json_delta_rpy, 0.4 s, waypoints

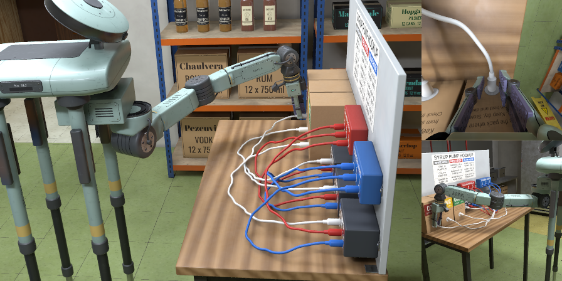R 799 458 63, 21 9 -97, 9 99 11, 30. Base. Camera 581 -1541 889, -6 90 -42, 100 5 -5

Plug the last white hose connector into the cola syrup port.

{"arm": {"position": {"x": -37.8, "y": -6.0, "z": 62.4}, "rotation": {"roll": 0.0, "pitch": -0.1, "yaw": 0.1}, "grip": 0.50}, "base": {"forward": 0.6, "left": 0.0, "turn_left": 0.0}}
